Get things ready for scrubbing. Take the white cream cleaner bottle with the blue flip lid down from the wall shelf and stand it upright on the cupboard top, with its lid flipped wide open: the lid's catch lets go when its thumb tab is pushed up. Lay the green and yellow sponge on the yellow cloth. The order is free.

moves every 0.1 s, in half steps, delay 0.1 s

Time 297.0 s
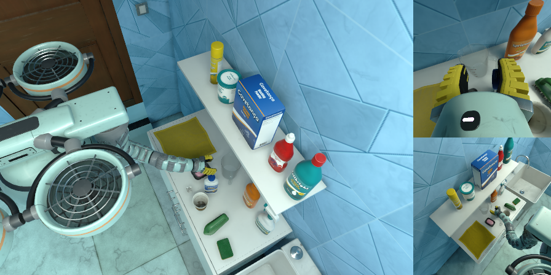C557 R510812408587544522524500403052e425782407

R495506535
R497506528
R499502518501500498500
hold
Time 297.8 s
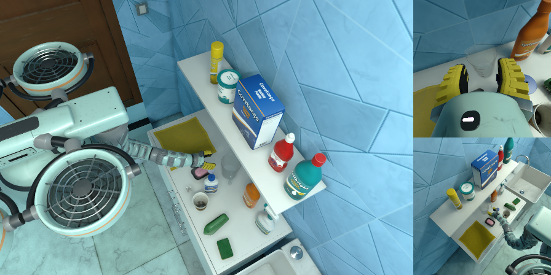C557 R509813416587543522525500403052e424781411

R514450481492494509500
R522460467482488517500
R530470458476486520500
R534478452474484519500e566476479
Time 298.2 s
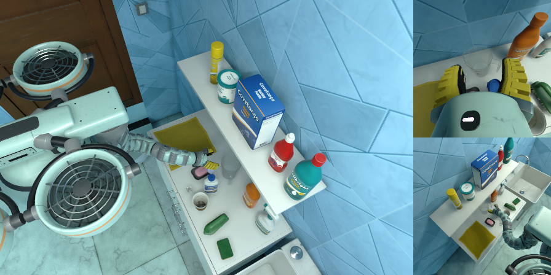C557 R513803411582553523531494405066e430774414

R534482452472484518500
R530482455472482516500
R531480453469480512500
R530482450470478510500
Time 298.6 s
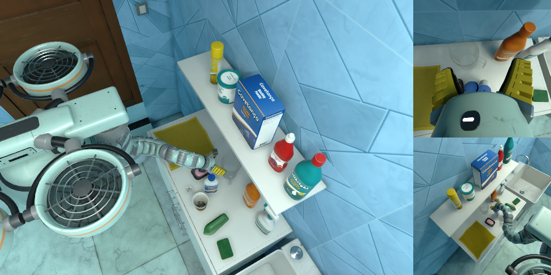C557 R519799401572567520544479413079e443770408

R527482451471478508500
R527482448471476506500
R526482446473474507500
R525480443474472505500
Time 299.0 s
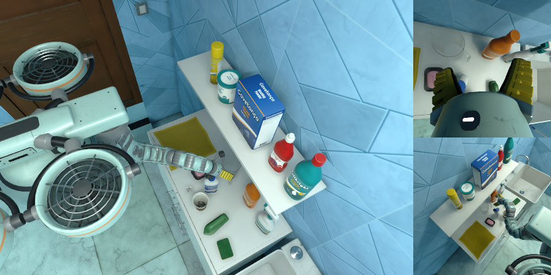C557 R525796391565574517558465426079e454769398

R525478440475470506500
R524480437477470507500
R524478430480470509500
R518478424483470513500
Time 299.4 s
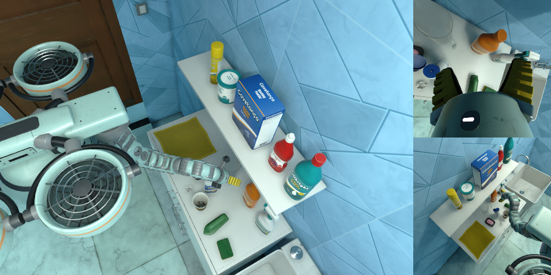C557 R531791377557580516575456451079e463764384

R514478419484470518500
R510476417485470521500
R503476418483472520500
R497478421481474519500
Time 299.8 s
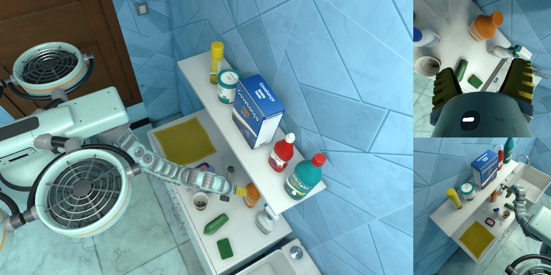C557 R534787359542589517589463475079e474753366

R493478423478476517500
R492476425475476515500
R488478427471476513500
R485478428469478512500
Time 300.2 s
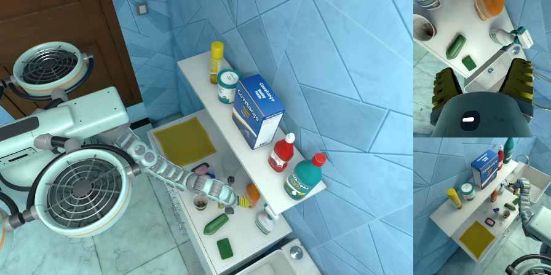C557 R532782343529595507596471498079e480741355

R481480430468480511500
R480478432467480508500
R477480434466480505500
R477480434466482503500
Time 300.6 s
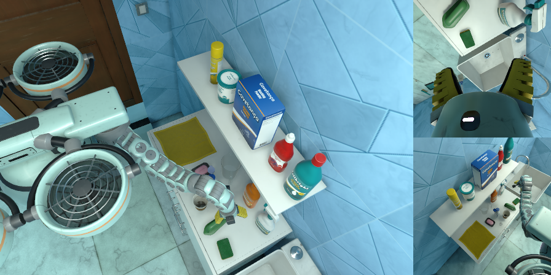C557 R528777327523597488596480519079e481736352

R479484443471484501500
R484484453477486500500
R491492473486492501500
hold
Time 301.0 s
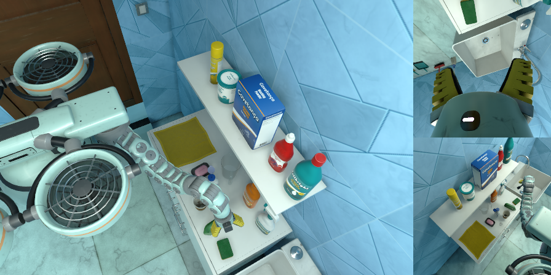C557 R524774316524593472593485534079e478737351

R502500501498500499500
hold
hold
R500504500
